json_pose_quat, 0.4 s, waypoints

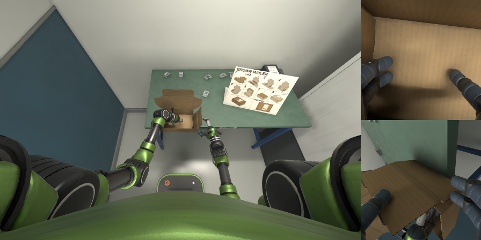R 493 -151 83, 75 39 -53, -61 12 -78, 82, tips 0 -51 146, 12 48 146, -12 48 147. L 558 52 22, 31 4 -95, 1 -100 -4, 75, tips 0 47 145, 12 -45 147, -12 -46 147. Base. Head 0 62. Camera 93 -1 913, 47 0 -88, 0 -100 0
{"right": {"position": [0.493, -0.151, 0.083], "rotation": [0.456, -0.644, 0.592, -0.164], "gripper": 0.082, "thumb": [0.000, -0.051, 0.146], "index": [0.012, 0.048, 0.146], "middle": [-0.012, 0.048, 0.147]}, "left": {"position": [0.558, 0.052, 0.022], "rotation": [0.022, -0.987, -0.002, -0.159], "gripper": 0.075, "thumb": [0.000, 0.047, 0.145], "index": [0.012, -0.045, 0.147], "middle": [-0.012, -0.046, 0.147]}, "base": [0.000, 0.000, 0.000], "head": [0.001, 1.082]}

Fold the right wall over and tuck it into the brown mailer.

{"right": {"position": [0.512, -0.129, 0.092], "rotation": [0.437, -0.701, 0.515, -0.229], "gripper": 0.085, "thumb": [0.000, -0.052, 0.146], "index": [0.012, 0.050, 0.147], "middle": [-0.012, 0.050, 0.147]}, "left": {"position": [0.556, 0.053, 0.012], "rotation": [0.018, -0.987, 0.000, -0.157], "gripper": 0.076, "thumb": [0.000, 0.048, 0.145], "index": [0.012, -0.046, 0.147], "middle": [-0.012, -0.044, 0.147]}}
